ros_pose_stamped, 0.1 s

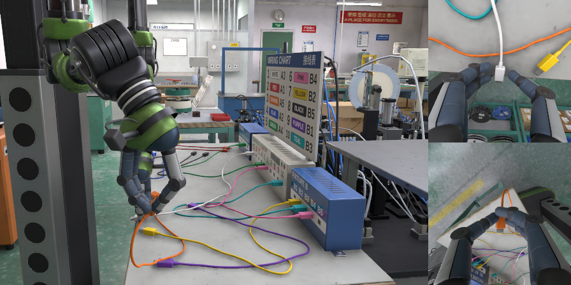R 334 -481 172, -1 1 -100, -97 24 1, 1, tips 0 -10 143, 12 1 141, -12 16 147. L 211 -177 22, 0 0 -100, 24 -97 0, 28, tips 0 23 145, 12 -22 146, -12 -22 146. Base. Camera 497 -982 383, -13 97 -22, 99 13 0
right_pose: {position: {x: 0.3341, y: -0.4806, z: 0.1720}, orientation: {x: 0.615, y: -0.788, z: -0.006, w: 0.002}}
right_gripper: {position: 0.0011}
right_thumb: {thumb_x: 0.0000, thumb_y: -0.0098, thumb_z: 0.1426}
right_index: {index_x: 0.0115, index_y: 0.0011, index_z: 0.1415}
right_middle: {middle_x: -0.0115, middle_y: 0.0158, middle_z: 0.1473}
left_pose: {position: {x: 0.2106, y: -0.1768, z: 0.0220}, orientation: {x: -0.993, y: -0.122, z: 0.001, w: 0.002}}
left_gripper: {position: 0.0276}
left_thumb: {thumb_x: 0.0000, thumb_y: 0.0228, thumb_z: 0.1451}
left_index: {index_x: 0.0115, index_y: -0.0219, index_z: 0.1465}
left_middle: {middle_x: -0.0115, middle_y: -0.0219, middle_z: 0.1463}
base: {forward: 0.0000, left: 0.0000, turn_left: 0.000}

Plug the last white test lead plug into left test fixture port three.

right_pose: {position: {x: 0.3342, y: -0.4805, z: 0.1721}, orientation: {x: 0.615, y: -0.788, z: -0.006, w: 0.002}}
right_gripper: {position: 0.0000}
right_thumb: {thumb_x: 0.0000, thumb_y: 0.0056, thumb_z: 0.1348}
right_index: {index_x: 0.0115, index_y: -0.0029, index_z: 0.1395}
right_middle: {middle_x: -0.0115, middle_y: -0.0044, middle_z: 0.1386}
left_pose: {position: {x: 0.2104, y: -0.1766, z: 0.0154}, orientation: {x: -0.993, y: -0.122, z: 0.000, w: 0.001}}
left_gripper: {position: 0.0278}
left_thumb: {thumb_x: 0.0000, thumb_y: 0.0229, thumb_z: 0.1450}
left_index: {index_x: 0.0115, index_y: -0.0220, index_z: 0.1464}
left_middle: {middle_x: -0.0115, middle_y: -0.0221, middle_z: 0.1463}
base: {forward: 0.0001, left: 0.0000, turn_left: 0.000}
